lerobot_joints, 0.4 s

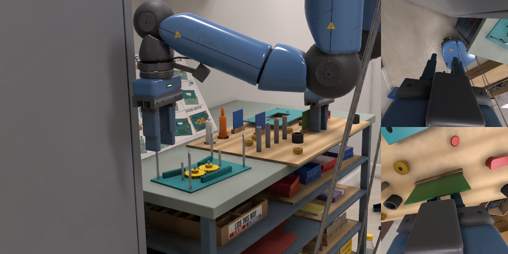R joints 50 4 80 0 -84 -37, 321 -499 22, 0 0 -100, -21 -98 0, 28. L joints 14 -7 119 0 -112 -14, 371 289 173, 0 0 -100, 0 -100 0, 39. Torso joints 833. Base. Camera -204 1116 451, 51 -83 -24, -86 -51 -4
{"right_j1.pos": 49.7, "right_j2.pos": 3.8, "right_j3.pos": 79.8, "right_j4.pos": 0.0, "right_j5.pos": -83.6, "right_j6.pos": -37.4, "right_grip.pos": 30, "left_j1.pos": 14.2, "left_j2.pos": -7.2, "left_j3.pos": 119.1, "left_j4.pos": -0.1, "left_j5.pos": -112.0, "left_j6.pos": -14.2, "left_grip.pos": 41, "t1.pos": 832.8, "forward.pos": 0.0, "left.pos": 0.0, "turn_left.pos": 0.0}

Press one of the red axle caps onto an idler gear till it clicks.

{"right_j1.pos": 49.7, "right_j2.pos": 3.8, "right_j3.pos": 79.8, "right_j4.pos": 0.0, "right_j5.pos": -83.6, "right_j6.pos": -37.3, "right_grip.pos": 0, "left_j1.pos": 14.2, "left_j2.pos": -7.2, "left_j3.pos": 119.1, "left_j4.pos": -0.1, "left_j5.pos": -112.0, "left_j6.pos": -14.2, "left_grip.pos": 41, "t1.pos": 832.8, "forward.pos": -0.2, "left.pos": -0.1, "turn_left.pos": 0.0}
